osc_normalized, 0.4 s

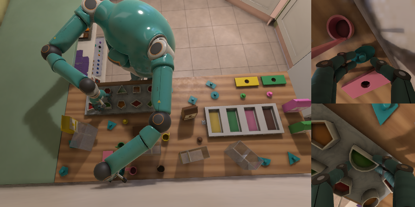R 386 71 901, 0 3 -100, 99 -17 0, 42, tips 0 -30 146, 12 28 146, -12 29 146. L 598 387 881, -1 1 -100, 100 8 -1, 28, tips 0 24 146, 12 -23 147, -12 -21 147. Base. Camera 433 573 1841, -24 -27 -93, -64 77 -6

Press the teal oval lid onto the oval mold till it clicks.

[0.000, 0.001, -0.009, 0.000, 0.000, 0.000, 0.59, 0.000, 0.000, 0.000, 0.000, 0.008, 0.001, 0.000, 0.000, 0.000, 0.001, -0.003, -0.020, 0.000, 0.000, 0.000, 0.79, 0.000, -0.037, 0.000, 0.000, 0.035, 0.000, 0.000, 0.044, 0.000, 0.000, 0.000, 0.000]
